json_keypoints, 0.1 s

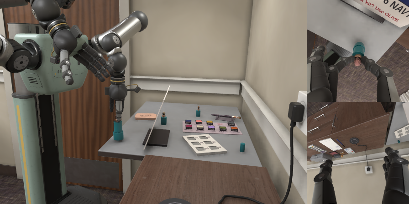R 560 -342 333, 64 -1 -77, 0 100 -1, 126, tips 0 -75 145, 23 74 147, 0 74 147, -23 74 147. L 441 -39 110, -5 5 -100, 65 -76 -7, 13, tips 0 16 144, 23 -84 142, 0 -14 146, -23 -85 142. Base. Camera 1049 -885 440, -45 86 -25, 89 46 1
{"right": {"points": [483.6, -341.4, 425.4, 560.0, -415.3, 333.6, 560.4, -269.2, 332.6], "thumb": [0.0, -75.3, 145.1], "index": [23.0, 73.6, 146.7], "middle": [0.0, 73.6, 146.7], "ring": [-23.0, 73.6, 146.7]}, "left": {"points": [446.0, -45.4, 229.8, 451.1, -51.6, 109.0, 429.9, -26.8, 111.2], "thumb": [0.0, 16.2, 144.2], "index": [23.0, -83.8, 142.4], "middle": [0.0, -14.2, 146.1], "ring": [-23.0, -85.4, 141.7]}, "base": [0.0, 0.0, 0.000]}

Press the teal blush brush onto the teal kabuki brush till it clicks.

{"right": {"points": [483.5, -341.5, 425.2, 559.9, -415.4, 333.2, 560.3, -269.3, 332.4]}, "left": {"points": [445.9, -45.4, 229.9, 447.0, -47.0, 109.5, 433.8, -31.5, 110.9], "thumb": [0.0, 12.2, 143.3], "index": [23.0, -83.3, 142.8], "middle": [0.0, -8.1, 143.9], "ring": [-23.0, -84.4, 141.7]}, "base": [0.1, 0.0, 0.000]}
